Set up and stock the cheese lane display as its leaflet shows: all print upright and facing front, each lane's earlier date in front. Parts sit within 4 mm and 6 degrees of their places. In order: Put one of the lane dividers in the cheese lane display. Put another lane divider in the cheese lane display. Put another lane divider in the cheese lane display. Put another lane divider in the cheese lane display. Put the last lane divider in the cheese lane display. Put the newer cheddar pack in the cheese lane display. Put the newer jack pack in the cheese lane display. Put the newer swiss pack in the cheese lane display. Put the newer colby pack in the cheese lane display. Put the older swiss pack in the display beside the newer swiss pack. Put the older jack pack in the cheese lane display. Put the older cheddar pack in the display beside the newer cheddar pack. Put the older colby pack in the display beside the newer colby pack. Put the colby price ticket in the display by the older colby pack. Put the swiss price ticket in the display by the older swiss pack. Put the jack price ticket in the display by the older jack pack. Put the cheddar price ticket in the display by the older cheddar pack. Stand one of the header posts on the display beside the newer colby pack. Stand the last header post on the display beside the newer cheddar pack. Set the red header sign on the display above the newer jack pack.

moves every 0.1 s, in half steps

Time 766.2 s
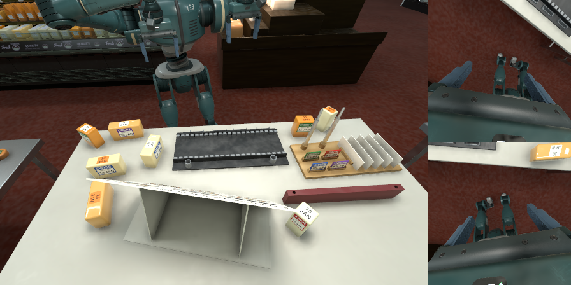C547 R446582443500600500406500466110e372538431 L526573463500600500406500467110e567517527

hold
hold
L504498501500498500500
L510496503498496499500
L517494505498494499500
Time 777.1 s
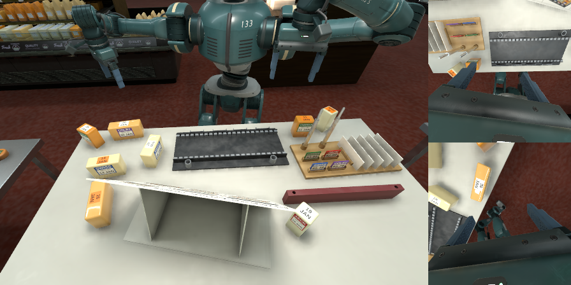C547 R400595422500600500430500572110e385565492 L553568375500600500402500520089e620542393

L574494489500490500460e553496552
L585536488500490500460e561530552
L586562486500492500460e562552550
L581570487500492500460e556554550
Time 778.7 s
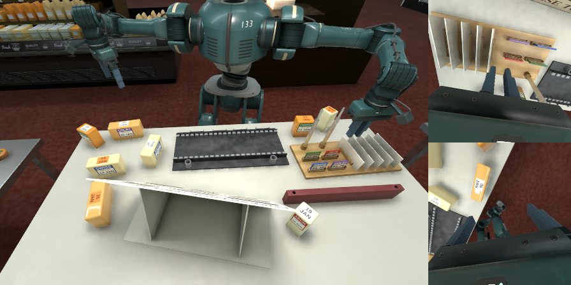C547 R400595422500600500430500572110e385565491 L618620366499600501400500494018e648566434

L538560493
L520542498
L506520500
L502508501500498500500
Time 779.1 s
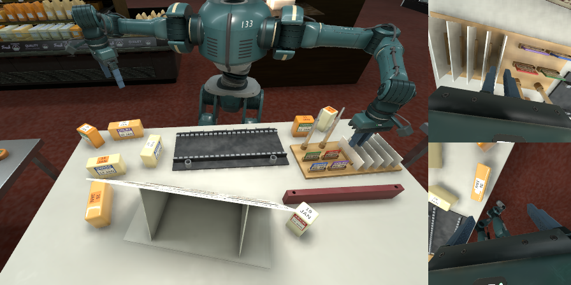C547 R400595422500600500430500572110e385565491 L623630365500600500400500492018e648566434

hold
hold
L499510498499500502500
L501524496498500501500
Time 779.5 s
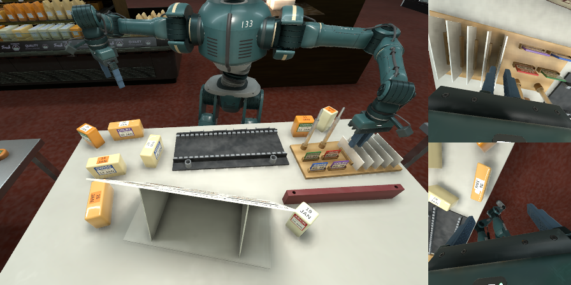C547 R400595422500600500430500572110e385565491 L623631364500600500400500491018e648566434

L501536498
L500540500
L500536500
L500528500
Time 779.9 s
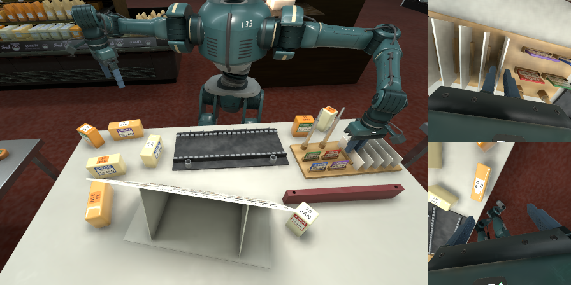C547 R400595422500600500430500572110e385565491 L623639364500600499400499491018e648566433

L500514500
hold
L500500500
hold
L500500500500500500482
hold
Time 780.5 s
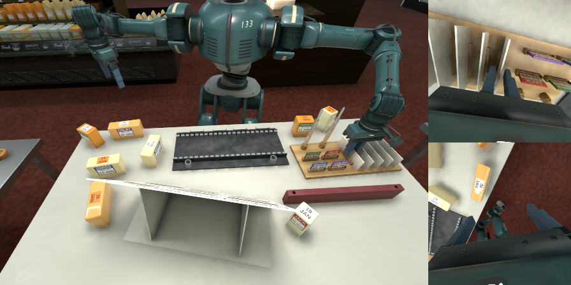C547 R400595422500600500430500572110e385565491 L623640364500600499400499491016e648566433

hold
hold
L500498500
L500486500
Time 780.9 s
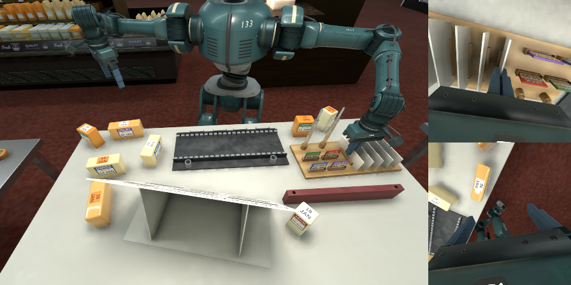C547 R400595422500600500430500572110e385565491 L623640364500600499400500491002e648566433

L498468499
L491444495
L481428488
L456432472
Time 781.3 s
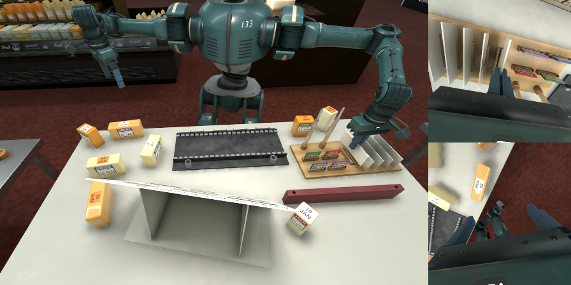C547 R400595422500600500430500572110e385565491 L622630363500600499400499491002e648566433

L430446456
L414466445
L409482443e462482413
L405494442e458480412
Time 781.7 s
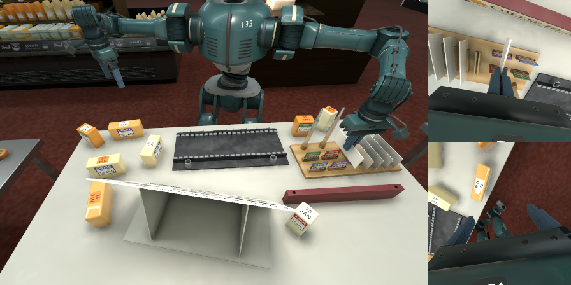C547 R400595422500600500430500572110e385565491 L605622353500600500400500491002e643563418

L405498442
L403502447500502500500
L400500451
L398500456
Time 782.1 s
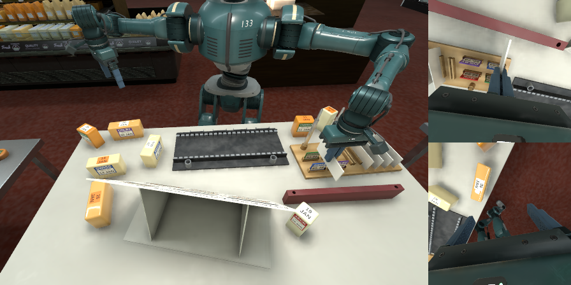C547 R400595422500600500430500572110e385564492 L585622341500600500400500492002e632561399

L397500460e429490430
L395500466
L392498471498502499500
L391500479
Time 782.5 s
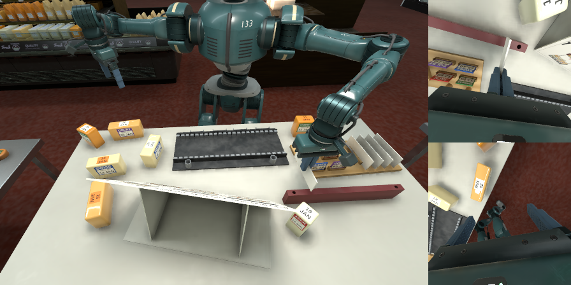C547 R400595422500600500430500572110e385565492 L563622334500600500400500492002e616559386

L391500486
L390500496e420496461
L388498503e420494467
L390498510498502501500e421498472
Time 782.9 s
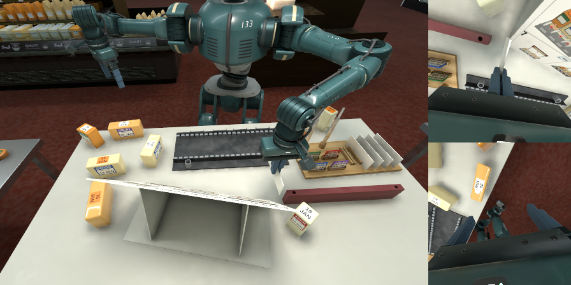C547 R400595422500600500430500572110e385565491 L539622332500600500400500493002e599559377

L392500519e420500475
L393500528e424496483
L395498535
L397500542
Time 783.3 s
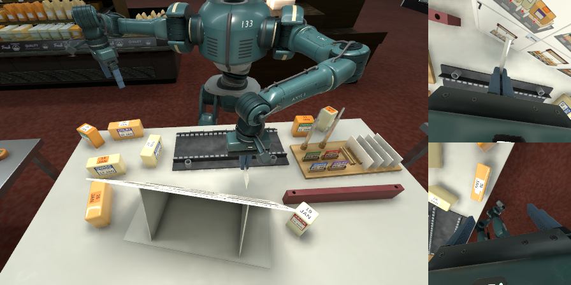C547 R400595422500600500430500572110e385565492 L517622337500600500400500494002e583559373

L400500547500502500500
L404500554
L407500559e428496503
L409500564e427494507
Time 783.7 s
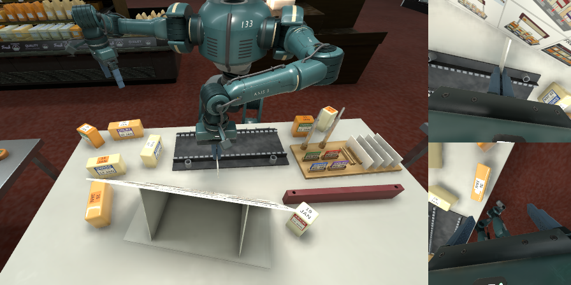C547 R400595422500600500430500572110e385565491 L496622348500600500400500494002e567559372

L412500567e430498510
L416498570e433502513
L417500573e432502517
L418506575500502500500e428502522
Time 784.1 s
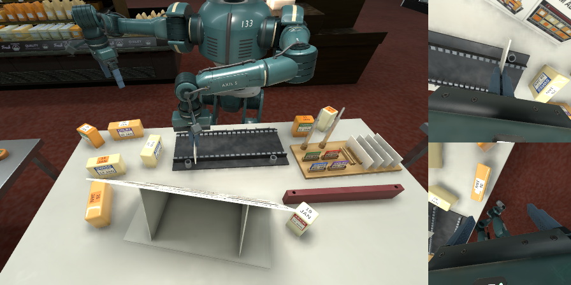C547 R400595422500600500430500572110e385564492 L478622363500600500400500494002e552559375

L420512576e427508526
L429528568e433516528
L439546557e441524528
L462548534
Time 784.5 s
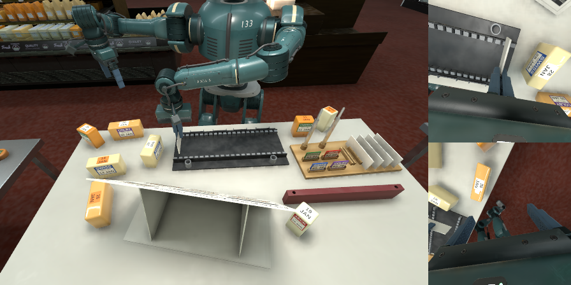C547 R400595422500600500430500572110e385565491 L463627377501600500400501495002e537562380

L483540516
L497522503
L500508500499502502500
hold
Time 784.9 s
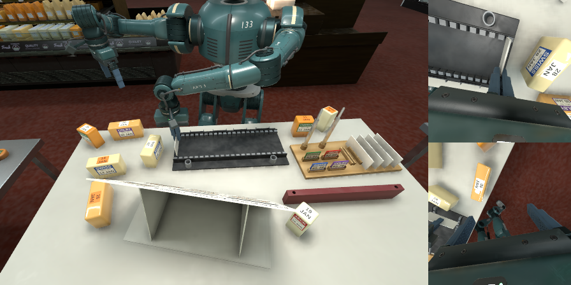C547 R400595422500600500430500572110e385565491 L461633379500600500400500496002e534565381

hold
L502508501502498501500
L502516501
L502524501502498501500
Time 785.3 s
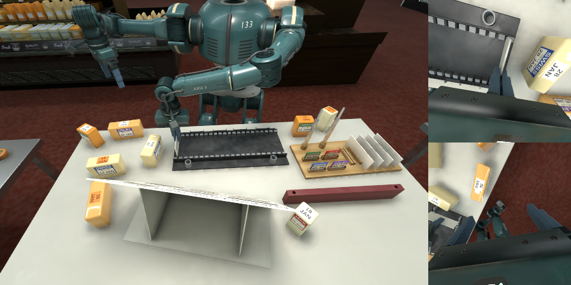C547 R400595422500600500430500572110e385565491 L461634379500600501400500495002e535566381

L500526500
L500526500
L500524500
L500520500
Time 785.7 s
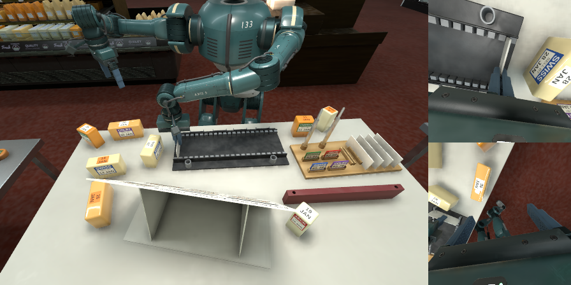C547 R400595422500600500430500572110e385565491 L461640379499600501400500495002e534569382

L500516500
L500510500
hold
hold
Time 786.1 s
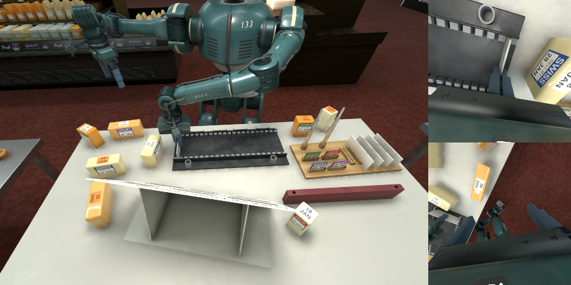C547 R401595422500600500430500572110e385565491 L461642379499600501400499495002e534571382

L500504500500500500516
hold
hold
hold
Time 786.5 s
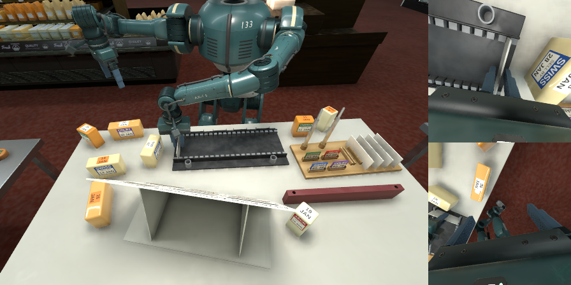C547 R400595422500600500430500572110e385565491 L461642379499600501400499495018e534571382

hold
hold
L500492500
L500476500
L500458500
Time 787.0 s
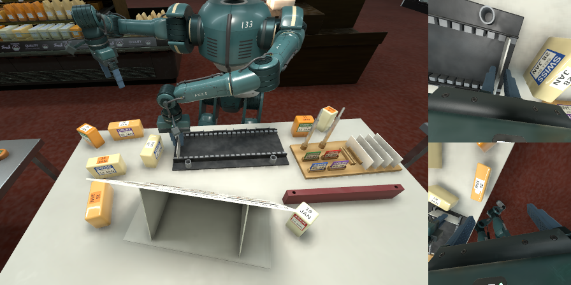C547 R400595422500600500430500572110e385565491 L461639379499600501400499495018e535570382

L500444500e507464496
L517440491500510500500
L546444474500524500500
L575462460501540498500
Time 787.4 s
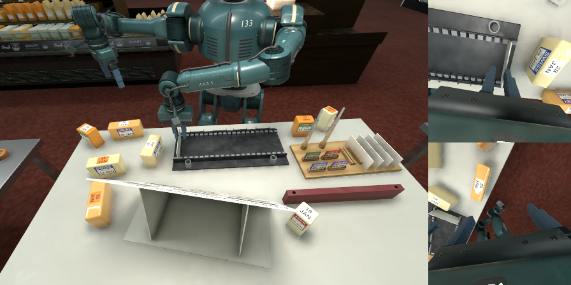C547 R400595422501600500430500572110e385564492 L467627376499600501400499506018e540563379

L592480451500550500500
L600494447501554498500e599488472
L602498447501554498500
L603500452501556498500
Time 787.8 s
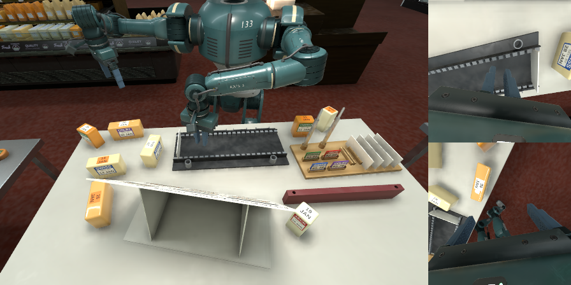C547 R400595422500600500430500572110e385565492 L488625365499600500410499544018e560560373

L606500455502556499500
L607500457502556499500
L608500460500558500500e597492505
L609500466500560500500
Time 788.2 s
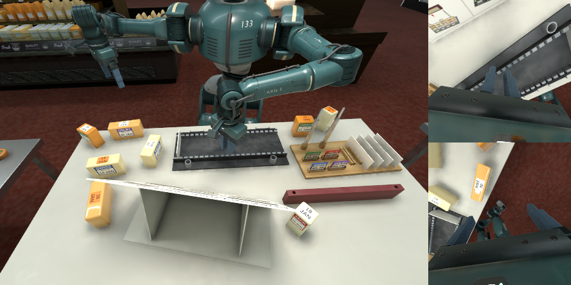C547 R400595422500600500430500572110e385565492 L508625358499600501431499573018e581560372

L610498469500560500500
L611500473501558498500
L611500478501558498500
L612500482501560498500
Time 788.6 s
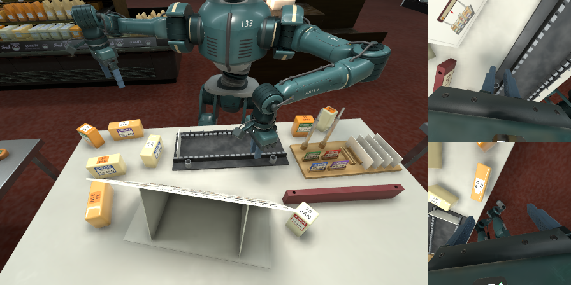C547 R400595422501600500430500572110e385565492 L534625351499600501473499596018e601560377

L613500485500560500500e589496544
L614500489500560500500
L612500495501560498500
L613500499501562498500
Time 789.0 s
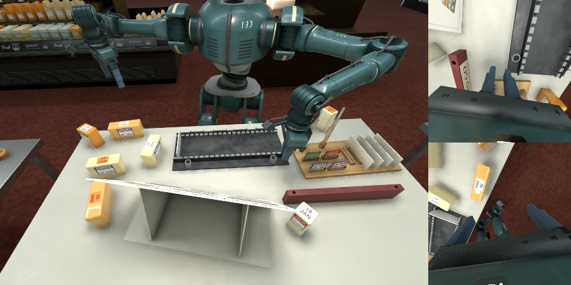C547 R400595422500600500430500572110e385565491 L558625350499600500515500599018e619561388

L614500503500560500500
L615500508500560500500
L614500512501560498500e561502569
L612500516501560498500e554502571
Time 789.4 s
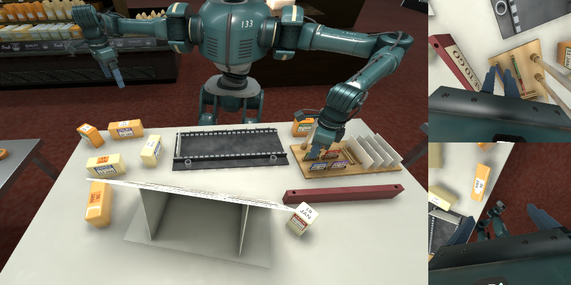C547 R400595422500600500430500572110e385565491 L582625352500600500555500583018e634562402

L612500517502558501500e552504577
L613500522502558501500e545508579
L611500526500558500500
L610500530500556500500
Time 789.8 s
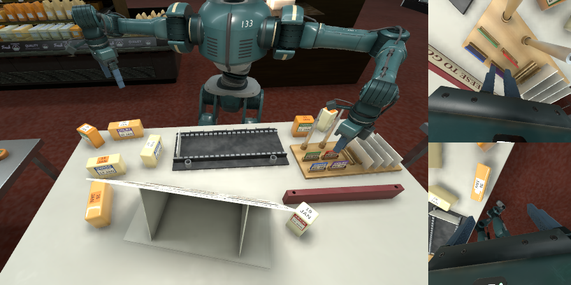C547 R400595422500600500430500572110e385565492 L605625357499600500584501554018e643563419

L609500533501556498500
L607504535501556498500
L602510535500554500500
L584518528500544500500
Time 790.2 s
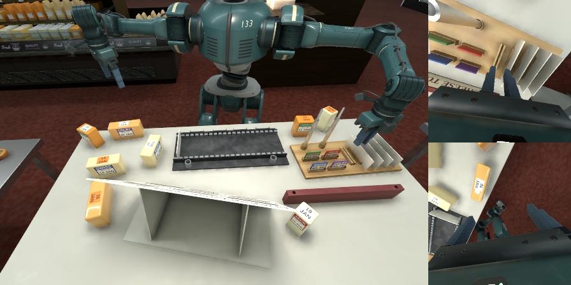C547 R400595422500600500430500572110e385565492 L627627364499600500598501518018e648565434

L553526518500528500500
L525524508500514500500
hold
hold
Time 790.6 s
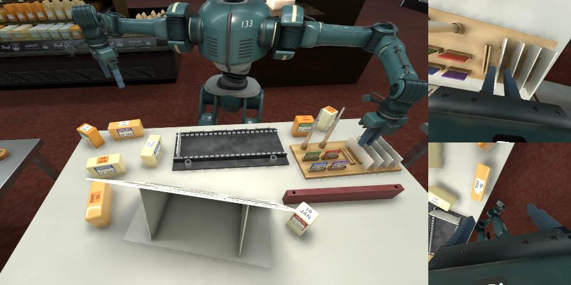C547 R400595422500600500430500572110e385565492 L632630366499600500600501509018e649566438

hold
hold
hold
L498500499
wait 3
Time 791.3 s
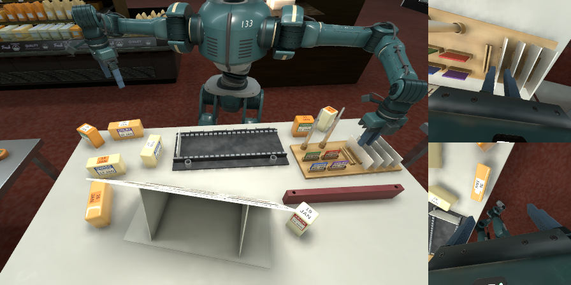C547 R400595422500600500430500572110e385565492 L632630366499600500600501509018e649566438

L501512496
L502524494
L502536494
L501542498
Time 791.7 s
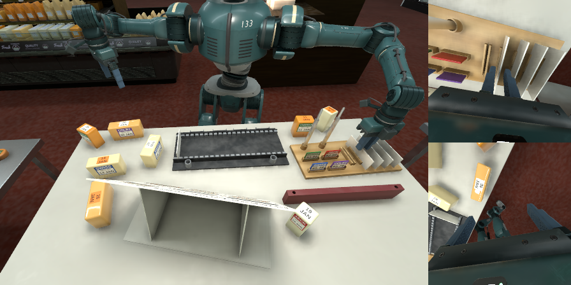C547 R400595422500600500430500572110e385565492 L632636365499600500600501509018e649566437

L499538502
L500528500
L500514500
L500504500
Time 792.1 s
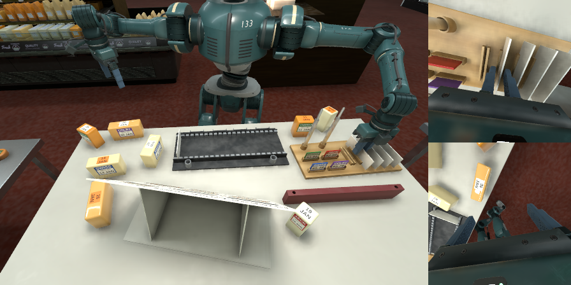C547 R400595422500600500430500572110e385565492 L632641365500600500600500509018e648566435

hold
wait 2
L500500500500500500482
hold
hold
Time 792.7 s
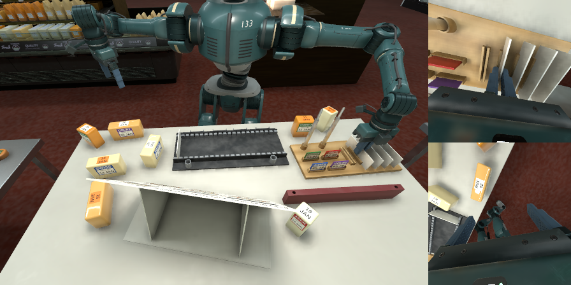C547 R400595422500600500430500572110e385565492 L632641365500600500600500509003e649566435

hold
L500498500
L500484500
L499464498
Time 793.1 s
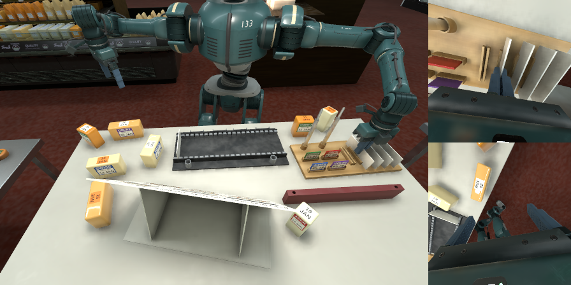C547 R400595422500600500430500572110e385565492 L632639365500600500600500509002e649566436

L491442495
L478426491
L450430480
L422446468501500498500
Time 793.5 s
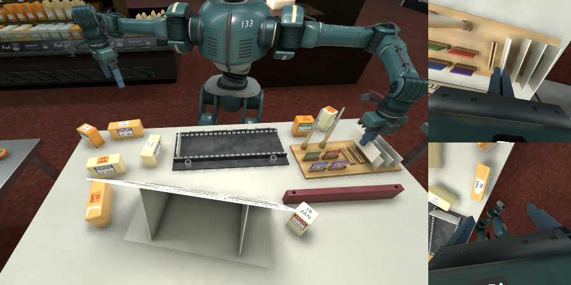C547 R400595422500600500430500572110e385565492 L627626363499600500600501509002e648565435

L401470461
L395486460500502500500
Re500502500 L392498465e471488424
L390502469e465484424
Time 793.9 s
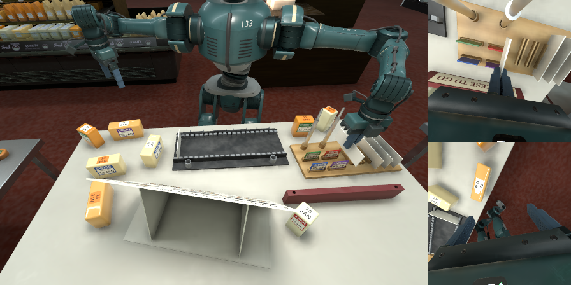C547 R400595422500600500430500572110e385565491 L606622355500600500600500508002e644564419

L389500474
L387502480
L385504486
L385504492498502499500
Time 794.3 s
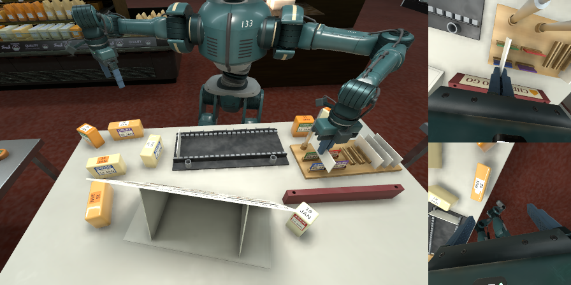C547 R400595422500600500430500572110e385565491 L582622350500600500600500508002e634562403

L387504501e446492437
L387504507499502502500e441492440
L387504514e436492443
L387506520e433498446
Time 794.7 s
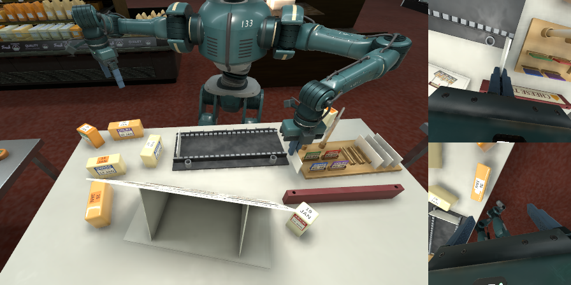C547 R400595422500600500430500572110e385565491 L558623351500600500600500507002e622560390

L389506529e426500448
L391506534500502500500e426496454
L394506539
L395506543
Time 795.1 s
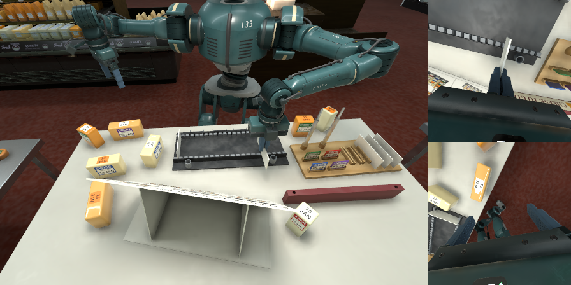C547 R400595422500600500430500572110e385566491 L538625357500600500600500506002e606560380

L397506550
L400510553499502502500
L401508558e413504478
L404510561e405500483
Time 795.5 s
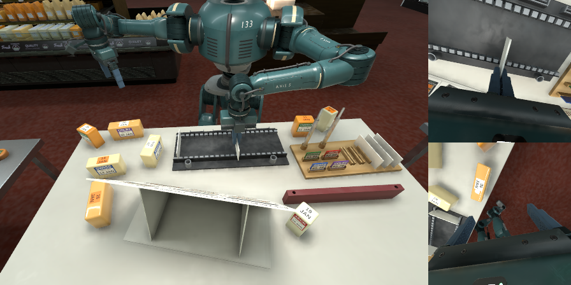C547 R400595422500600500430500572110e385565491 L514626369500600500600500505002e588561373

Re498498501 L408514562
L417522558
L443526541
L472530523500502500500
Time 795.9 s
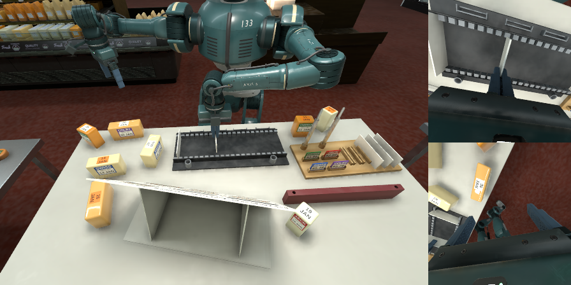C547 R400595422500600500430500572110e385565491 L497631380500600500600500506002e570563372

L489520507
hold
hold
hold
hold
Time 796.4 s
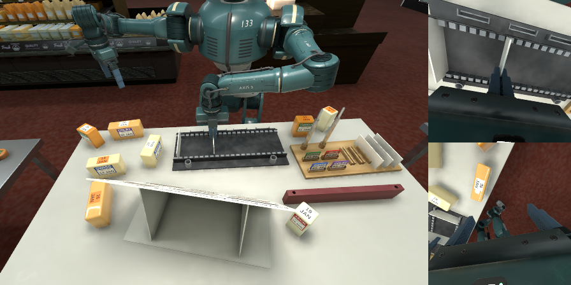C547 R400595422500600500430500572110e385565492 L495633381500600500600500505002e568564372

hold
L502500499
hold
L502500501
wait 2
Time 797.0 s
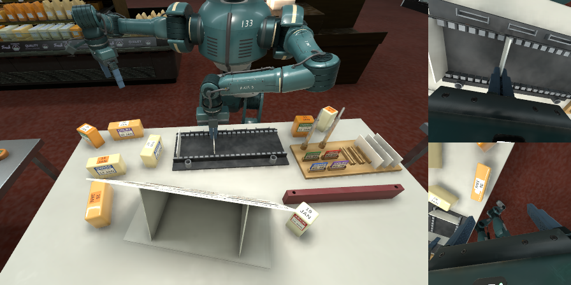C547 R400595422500600500430500572110e385565492 L496633381500600500600500505002e569564372

L499508498501498502500
L499516498
L501522498
L501524498
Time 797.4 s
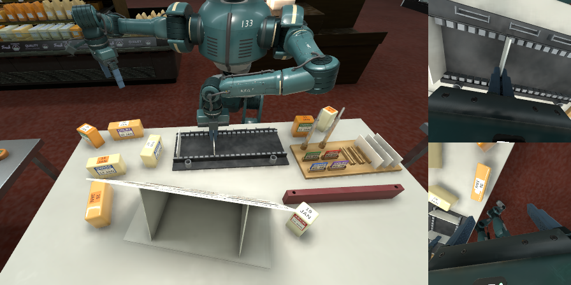C547 R400595422500600500430500572110e385565492 L496635381499600501600501506002e569566372

L500524500
L500524500
L500520500
L500516500
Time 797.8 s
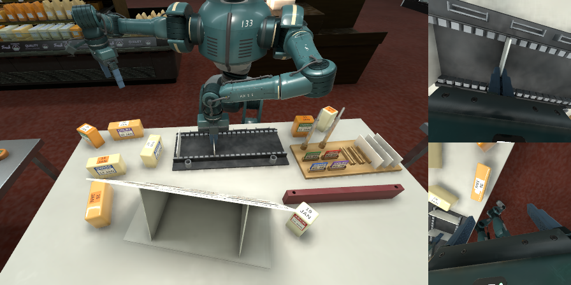C547 R400595422500600500430500572110e385565492 L496641381499600501600501506002e569569372

hold
hold
hold
hold
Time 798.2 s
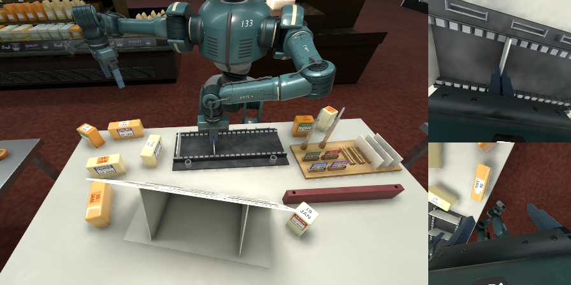C547 R400595422500600500430500572110e385565492 L496642381499600501600501506002e569569372

L500502500500500500516
hold
hold
hold
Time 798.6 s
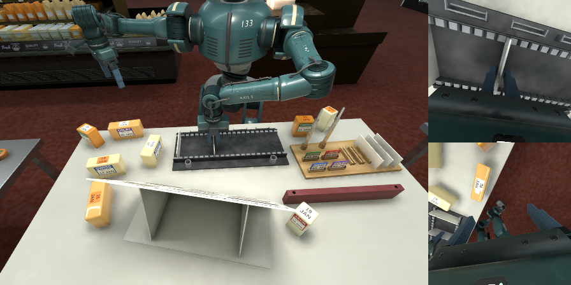C547 R400595422500600500430500572110e385565492 L496642381499600501600501506018e569570372

L500490500
L500476500
L500460500
L500446500
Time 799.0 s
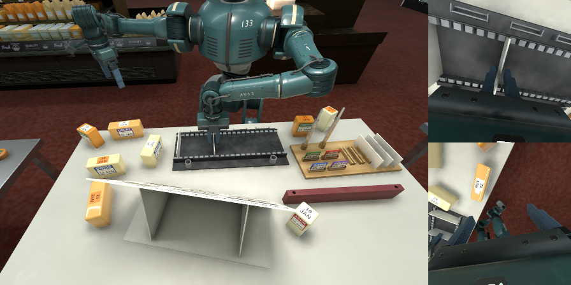C547 R400595422500600500430500572110e385565492 L496639381499600501600501505018e569567372

L514438494
L540434485
L568444475
L587460468e591474509
